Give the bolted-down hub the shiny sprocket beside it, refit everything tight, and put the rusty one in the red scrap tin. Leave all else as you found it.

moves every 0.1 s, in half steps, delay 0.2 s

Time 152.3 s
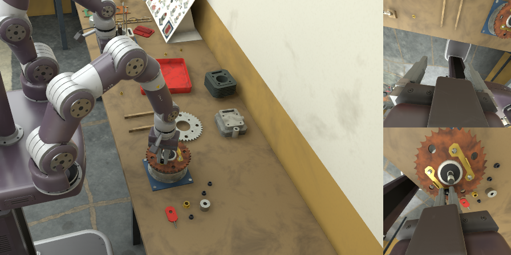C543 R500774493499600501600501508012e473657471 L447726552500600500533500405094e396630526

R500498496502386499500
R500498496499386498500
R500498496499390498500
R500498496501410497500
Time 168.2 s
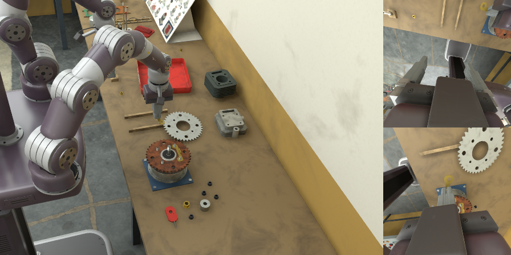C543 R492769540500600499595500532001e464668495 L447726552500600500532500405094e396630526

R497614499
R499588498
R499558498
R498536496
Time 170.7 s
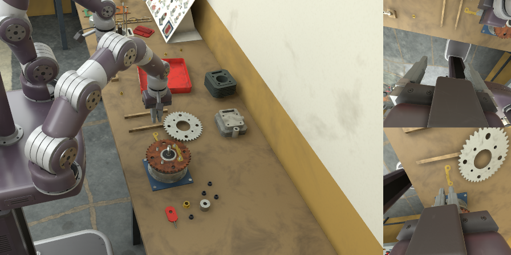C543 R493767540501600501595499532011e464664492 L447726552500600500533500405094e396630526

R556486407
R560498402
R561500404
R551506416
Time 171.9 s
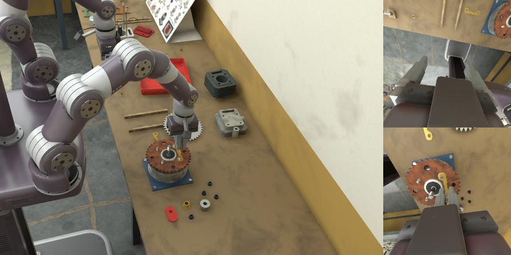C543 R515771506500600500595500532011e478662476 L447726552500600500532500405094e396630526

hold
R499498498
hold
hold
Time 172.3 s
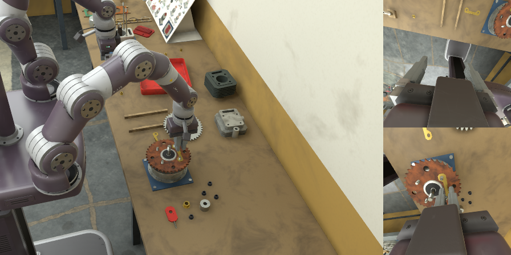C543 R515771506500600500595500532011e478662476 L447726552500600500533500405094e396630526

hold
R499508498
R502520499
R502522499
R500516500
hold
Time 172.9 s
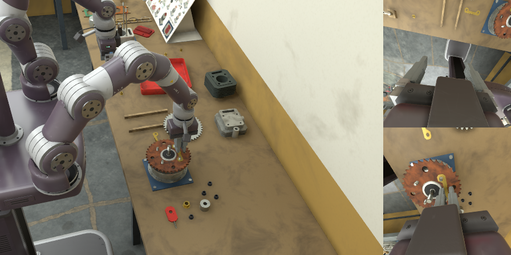C543 R515774506500600500595500532011e479665477 L447726552500600500533500405094e396630526

hold
R496498497500500500489
hold
hold
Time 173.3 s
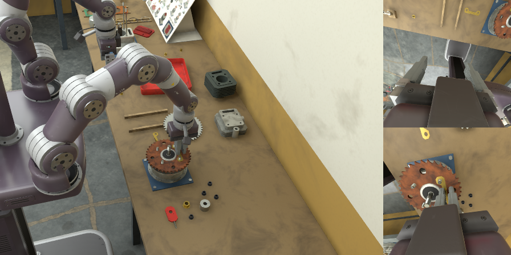C543 R515775506500600500595500532011e479666478 L447726552500600500533500405094e396630526

hold
hold
hold
R499488498
R499476498
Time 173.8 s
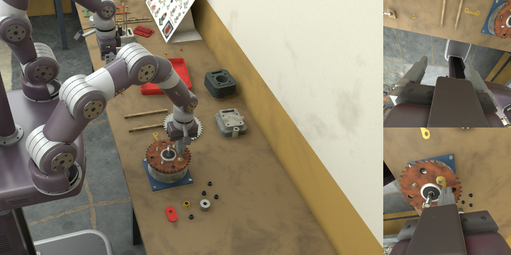C543 R515775506500600500595500532001e479666477 L447726552500600500533500405094e396630526

R499468498
R496460502
R486442507
R470426520
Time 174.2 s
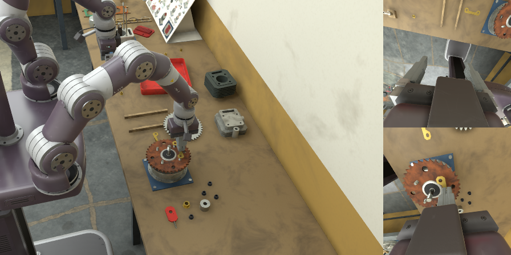C543 R515769506500600500595500532001e477661476 L447726552500600500533500405094e396630526

R441446543
R414478564
R401494575
R399502576
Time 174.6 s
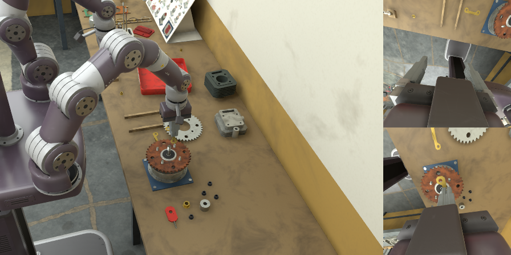C543 R503759515501600500595499532001e468654478 L447726552500600500533500405094e396630526

R404518571
R415540563
R442576541
R472608519
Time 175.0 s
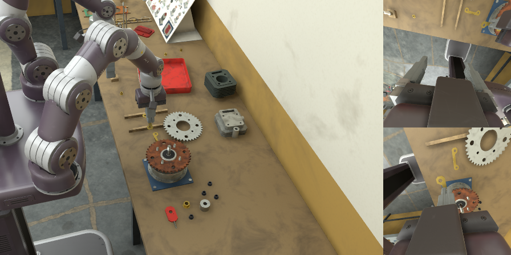C543 R481765532501600500595499532001e458657488 L447726552500600500532500405094e396630526

R491622505
R497618499
R499592498
R498564496
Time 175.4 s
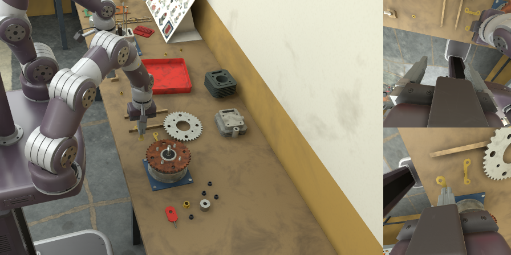C543 R479787533500600499595500532001e461673498 L447726552500600500532500405094e396630526

R498540496
R498524496
R499510498
R499502498502500499510
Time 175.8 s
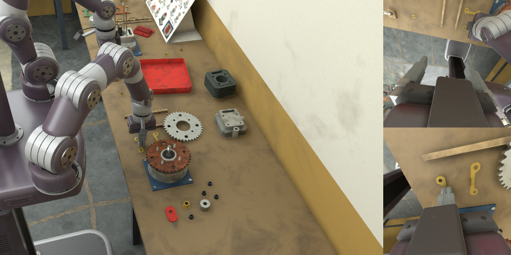C543 R479798533500600500595500532001e462681501 L447726552500600500533500405094e396630526

hold
hold
hold
hold
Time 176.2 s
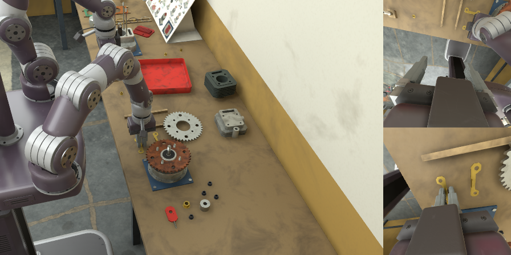C543 R479798533500600501595500532011e462682501 L447726552500600500533500405094e396630526

hold
R499472498
R499442498
R498412496
R501392497
R501382497
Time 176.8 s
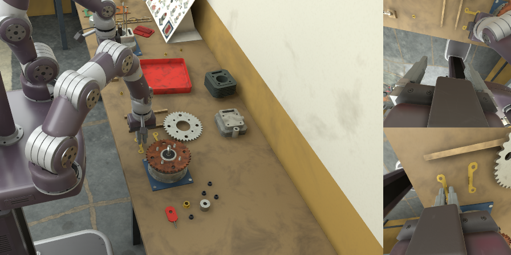C543 R479790533500600501595499532011e460673497 L447726552500600500533500405094e396630526

R503386492498504501489
R519408466498528501500
R537434436498552501500 L503502496500500500460
R552466413498570501500 L521516485500500500460e526496511
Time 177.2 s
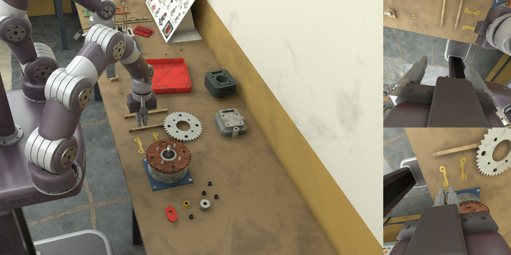C543 R480766532501600501596499528011e457657488 L447726552500600500533500405094e396630526

R560490402498582501500 L544532471500500500460
R565500398500586500500 L565550460500500500460
R565500398500586500500 L581566452500500500464
R563498399498586501500 L587570447501500497500
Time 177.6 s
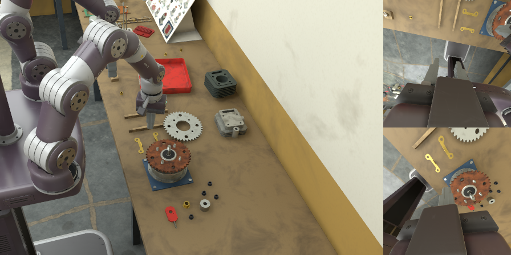C543 R494760511500600502594500466000e463650476 L456733548499600500533500405014e407631530

R563500399498586501500 L587570447
R558502401497582499500 L587570447
R551504411497574499500 L585572446
R535516437497552499500 L585572446
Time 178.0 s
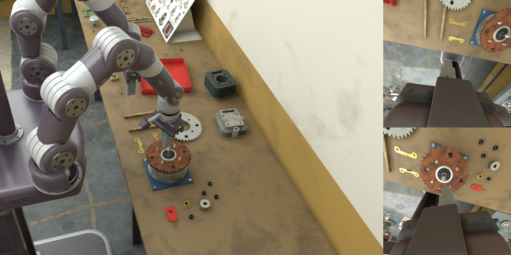C543 R506760492500600502562502421000e470649464 L473747538499600501533501405000e431639531

R519530466497528499500 L584568448
R506538486497512499500 L571564459
R500538496 L553558468
R497536499 L530546480
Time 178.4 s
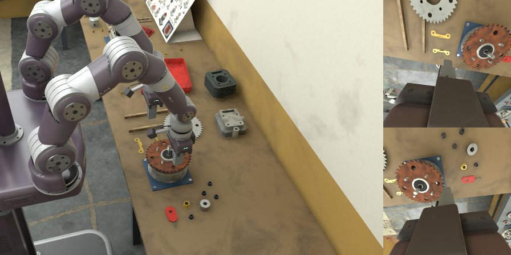C543 R513766480500600501533501405000e476653461 L493764527499600501533501405000e451652526

R497532499 L513536491
R498518501 L504520498
hold
hold
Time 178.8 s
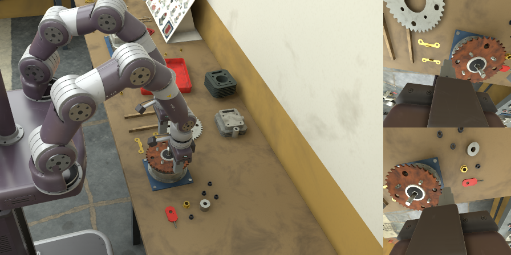C543 R513772480500600500532500405000e479657463 L498772524499600501533501406000e457659525

hold
R497498499 L499498498
hold
hold
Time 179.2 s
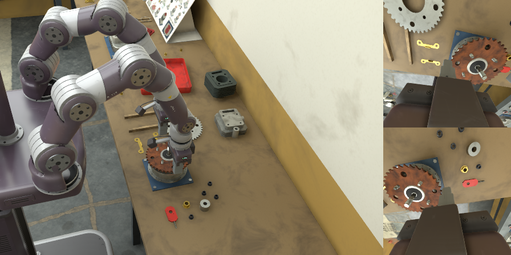C543 R513773480500600500532500405000e479657463 L498772524500600500533500405000e457659525

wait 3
R496498502
hold
R498498501
hold
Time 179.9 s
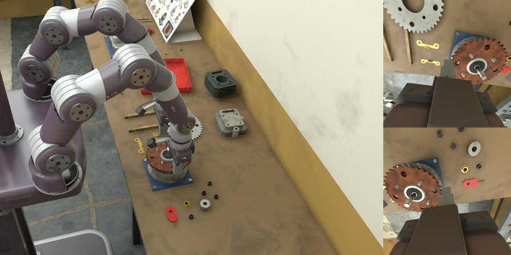C543 R513773480500600500533500405000e479657463 L498772524500600500533500405000e457659525

hold
R498510501 L496510502
R496522502 L495524503
R496526502 L493530504
R498524501 L495526503
R498512501 L494514501
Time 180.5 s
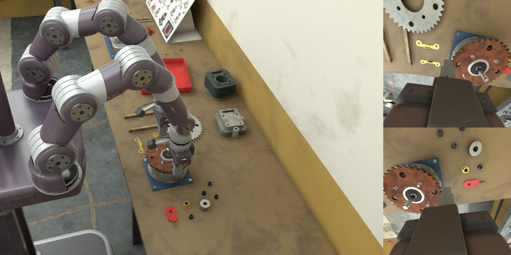C543 R513776481500600500532500405000e481660464 L497776525500600500533500405000e458662525

R496502500 L496502500
hold
hold
hold
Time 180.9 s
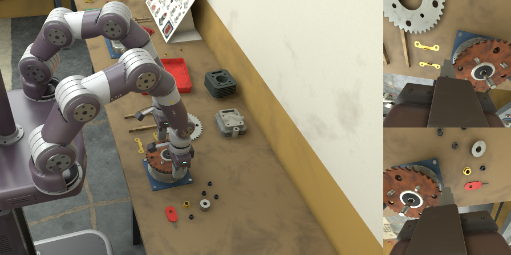C543 R513779481500600500532500405000e481661465 L497779525500600501533500405000e459663525

R497498504 L500500496
R496498509 L502498490
R495498512 L501498488
R493498513 L501496488
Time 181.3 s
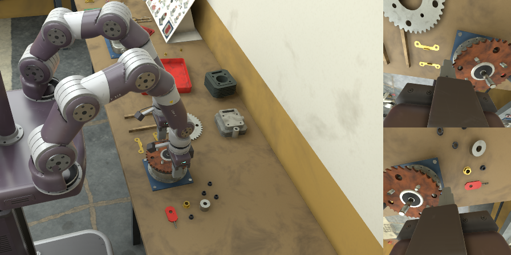C543 R513778482500600500532500405000e481661465 L497779524500600501533500405000e459663524

R493488513 L503488487
R494480510 L503478487
R494472510504500500500 L503470487
R494468510 L503466487
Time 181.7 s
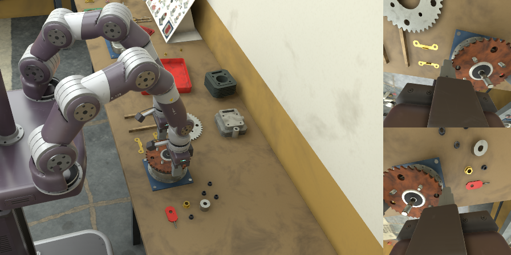C543 R512778482500600499532499405000e480660466 L497778523499600502533502406000e459662523

R495456512 L503454487
R495446512 L504444487
R495444512 L504442487
R496452513 L505450488
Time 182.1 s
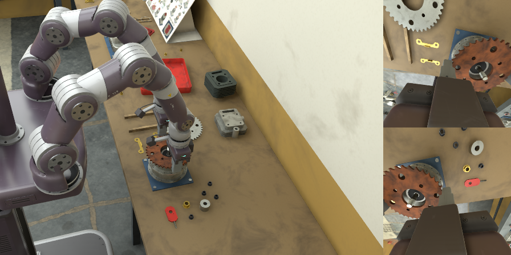C543 R512769482500600499533499405000e476654464 L497769523499600502533503406000e455657523

R498470514 L508468489
hold
hold
hold
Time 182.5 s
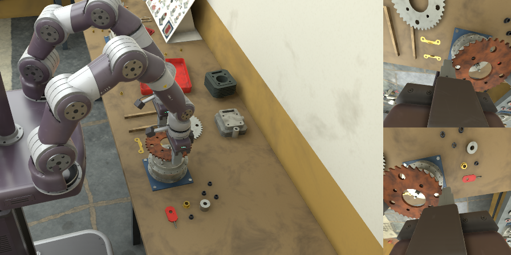C543 R512763482500600499533498405000e474651463 L497763523499600503533503405000e452654524

hold
hold
B500505500
B501514500
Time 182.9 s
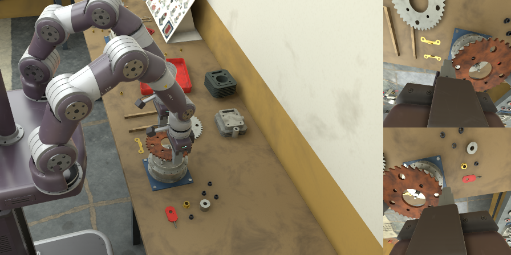C543 R512763482500600499533498405000e474651463 L497763523499600503533503405000e452654524

B502525500
B503535500
B503543500
B503550500
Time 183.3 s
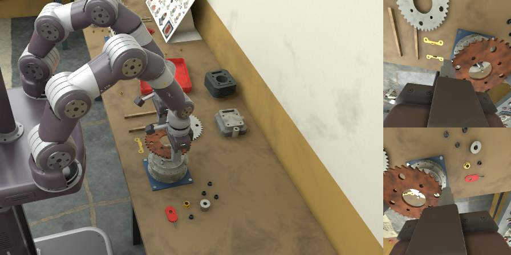C543 R510763489500600499533499405000e471651472 L495763530498600503532503405000e450654533

B504556500
B504561500
B504565500
B505567500
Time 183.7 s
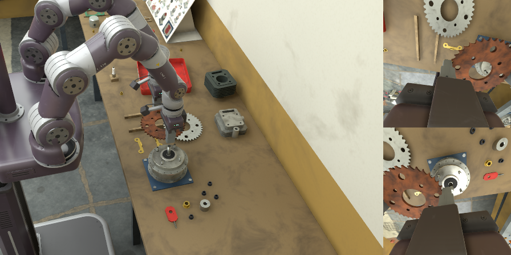C543 R504763512500600499533499405000e465651496 L489763553499600503533503405000e443654557

B505567500
B504565500
B504562500
B504557500
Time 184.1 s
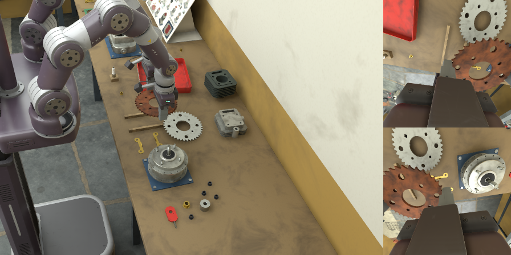C543 R496763541500600498533498405000e457651524 L482764582499600502533503405000e436654585

B504552500
B503545500
B503536500
B502527500
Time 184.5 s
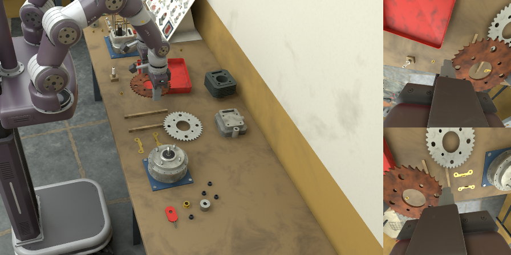C543 R490763565501600498533498405000e451651547 L475763606499600502533503405000e430654608

R498494505 B501517500
B500507500
hold
hold
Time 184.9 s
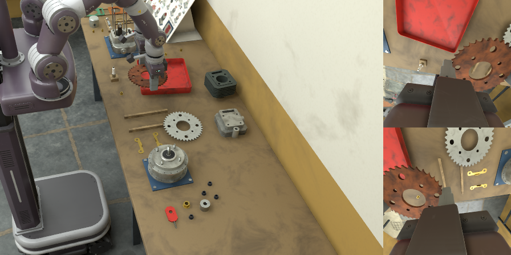C543 R487763575501600498533498405000e449651555 L472764616499600502533503405000e428654616

hold
hold
hold
hold
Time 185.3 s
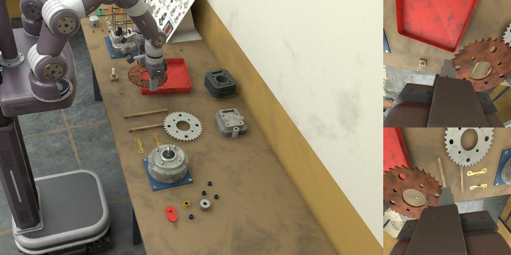C543 R488763574500600499533499405000e449651554 L473763615499600503533503405000e428654615

hold
hold
R499496534 L509494509
R501498560 L513496534
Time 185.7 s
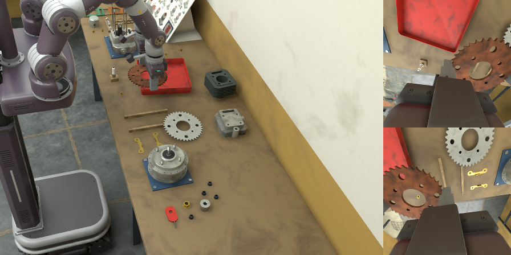C543 R488763574500600499533498405000e449651554 L473763615499600503533503405000e428654615

R505500580 L516498557
R507500593 L516500571
R507500597 L515502573
R505500598 L515500573
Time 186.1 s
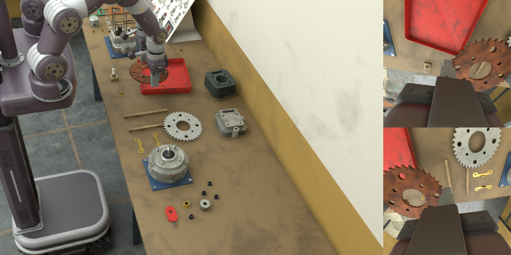C543 R489764585500600498533498405000e451655562 L474764626499600502533502405000e429655623

R507500597 L515500573
R506504596 L513506570
R504516583 L511518557
R503528568 L508530543
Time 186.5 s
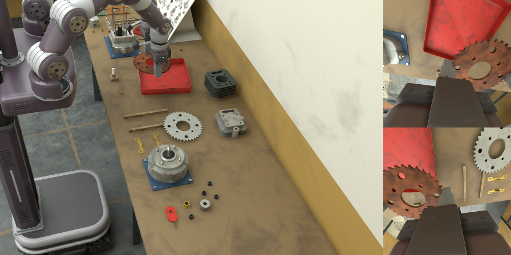C543 R491766605500600497532498405000e452663572 L477766646499600502532502405000e431658633

R503532546 L505536520
R500530527 L503534501
R497514517 L502518490
R497498513
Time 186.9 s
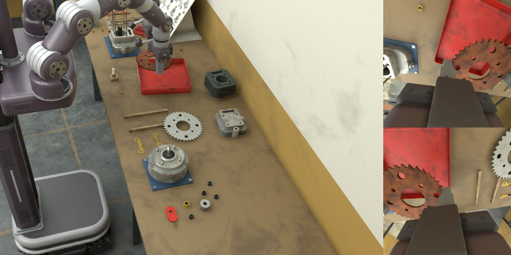C543 R492774613500600498533498405000e454672578 L478773654500600502533502405000e434664638

hold
hold
L503496487
hold
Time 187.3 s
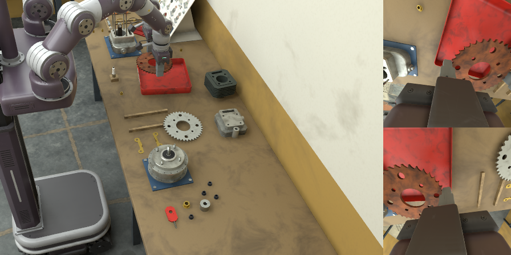C543 R492776613500600498533498405000e454672578 L477775654500600502533502405000e435665638

hold
hold
R512506519 L514510493
R524520526 L529526499
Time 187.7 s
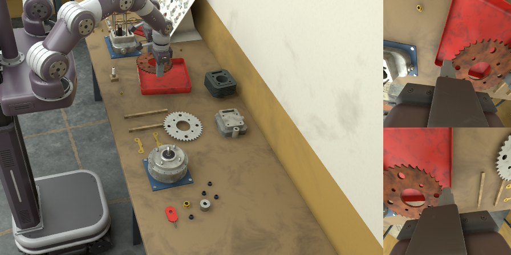C543 R492776614500600498533498405000e454672578 L478775655500600502533502405000e435665638

R533530530 L538536503
R536534531 L540538504
R527538527 L531540500
R518538522 L521542496
